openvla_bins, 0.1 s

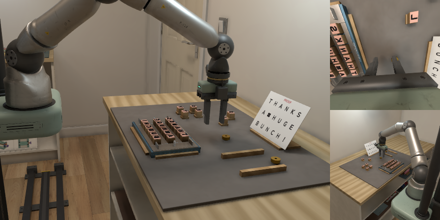R 153 30 1030, -4 95 31, 97 -4 25, 39. Base. Camera 411, 3 -95 -31

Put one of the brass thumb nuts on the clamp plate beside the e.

136 130 125 128 129 128 91 128 128 128
